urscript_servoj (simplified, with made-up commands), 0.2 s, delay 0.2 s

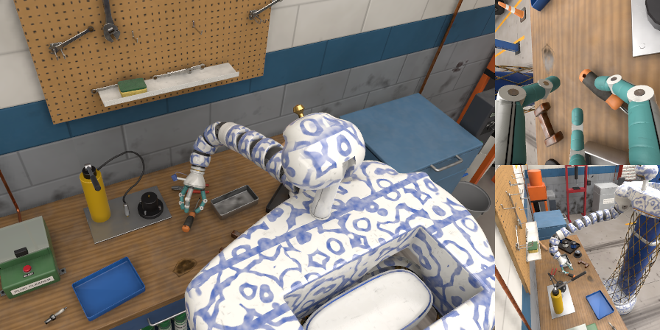R joints 16 28 -12 -3 31 -33 50, 743 7 98, -50 48 -72, 52 -50 -70, 54, tips 0 -35 147, 30 17 146, -31 18 146. Torso joints 727. Camera -286 442 1487, 58 -40 -71, -50 -86 8
servoj([0.2795, 0.4831, -0.2086, -0.0540, 0.5420, -0.5794, 0.8676])
rq_move(158)
set_thumb([0.000, -0.035, 0.147])
set_index([0.030, 0.017, 0.146])
set_middle([-0.031, 0.018, 0.146])
set_torso([0.727])

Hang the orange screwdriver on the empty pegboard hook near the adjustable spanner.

servoj([0.2933, 0.4925, -0.2191, -0.0634, 0.5534, -0.5752, 0.8659])
set_index([0.030, 0.018, 0.146])
set_torso([0.705])
